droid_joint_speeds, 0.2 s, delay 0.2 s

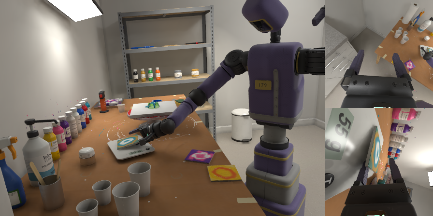R joints 42 37 -43 52 -20 -69 -1, 445 -460 56, 30 -88 -36, 31 -27 91, 48. L joints 96 63 -26 114 -98 98 28, 367 234 481, 85 -21 -48, -25 -97 -2, 68. Torso joints 350. Camera 1080 332 448, -70 -67 -25, -67 74 -8

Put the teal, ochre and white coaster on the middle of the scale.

[0.09, 0.05, 0.18, 0.15, 0.62, -0.25, -0.77, 0.30, 0.00, 0.00, 0.00, 0.00, 0.00, 0.00, 0.00, 0.00, 0.000]
